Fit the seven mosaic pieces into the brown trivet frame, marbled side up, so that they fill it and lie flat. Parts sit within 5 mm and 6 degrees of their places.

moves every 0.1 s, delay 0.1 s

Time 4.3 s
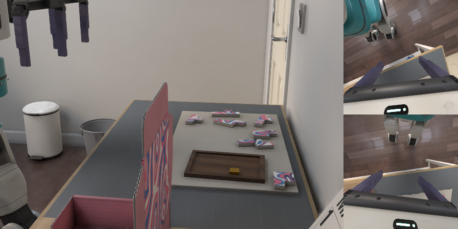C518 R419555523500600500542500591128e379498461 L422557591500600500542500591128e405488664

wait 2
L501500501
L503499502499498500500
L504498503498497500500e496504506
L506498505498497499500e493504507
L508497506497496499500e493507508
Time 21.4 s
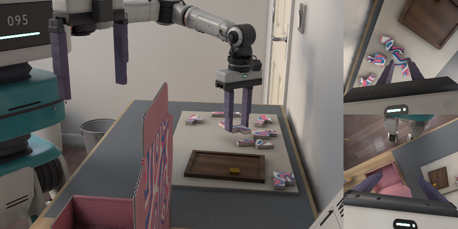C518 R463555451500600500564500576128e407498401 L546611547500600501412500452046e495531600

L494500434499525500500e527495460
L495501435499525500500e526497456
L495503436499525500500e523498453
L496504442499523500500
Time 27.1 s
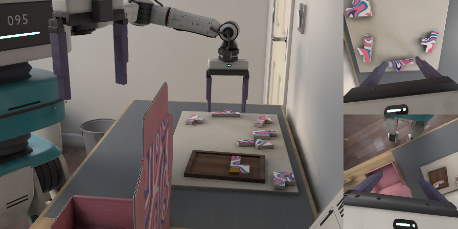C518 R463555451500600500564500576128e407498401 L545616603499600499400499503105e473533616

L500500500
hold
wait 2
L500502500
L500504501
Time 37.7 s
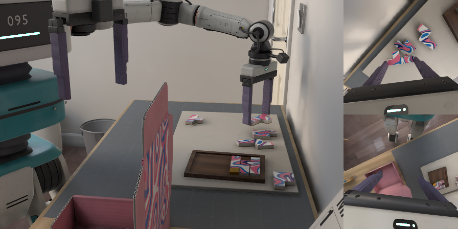C518 R463555451500600500564500576128e407498401 L563611565500600501426501433094e497531598

L475500432499536501500e513495483
L476501431499536500500e515497478
L475504433500535501500e518498473
L478504440500532501500e518499470
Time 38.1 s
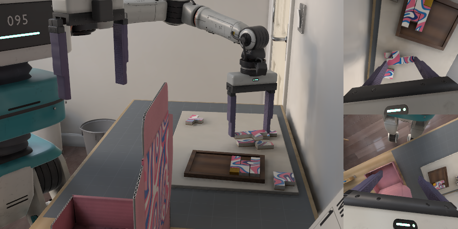C518 R463555451500600500564500576128e407498402 L554611538500600500403501476094e502529590

L482504449499527500500e514499473
L488503466499518500500
L494501483499509500500
L498501494
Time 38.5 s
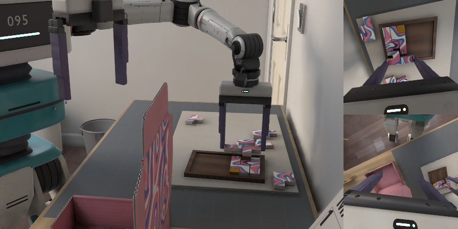C518 R463555451500600500564500576128e407498402 L546613515500600500402500518094e509529579

hold
L500500500500500500500
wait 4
L500501501
L500502501500499500500
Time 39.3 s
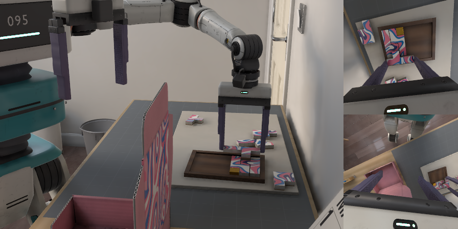C518 R463555451500600500564500576128e407498401 L545613514500600500402500519094e509529578

L500502500
L500503500
L500505500
L500507500
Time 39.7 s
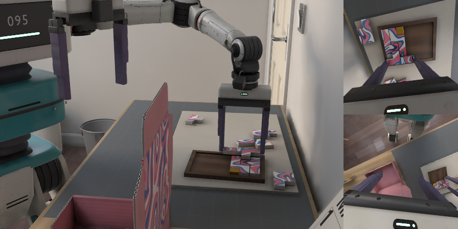C518 R463555451500600500564500576128e407498401 L545615514500600500402500519094e509529578

L500506500
L500505500
L500503500
L500501499
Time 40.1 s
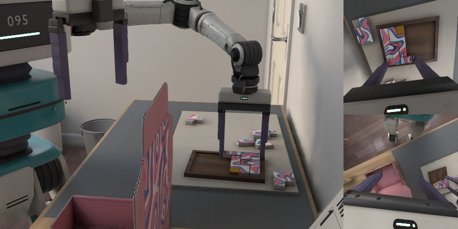C518 R463555451500600500564500576128e407498401 L545617514500600500402500519094e509530577

L500501499
hold
hold
L500500500500500500510
L500500500500500500506
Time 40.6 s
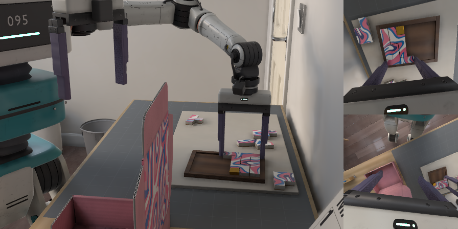C518 R463555451500600500564500576128e407498401 L545618514500600500402500519094e509530577

hold
hold
hold
hold
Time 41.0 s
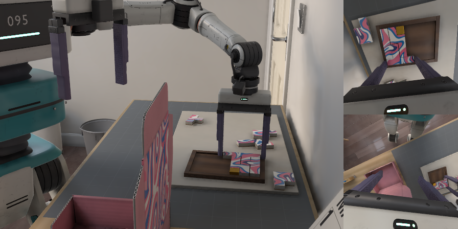C518 R463555451500600500564500576128e407498401 L545618514500600500402500519100e509530577

L500499500
L500496500
L500491501
L502488504
L506488510500499500460
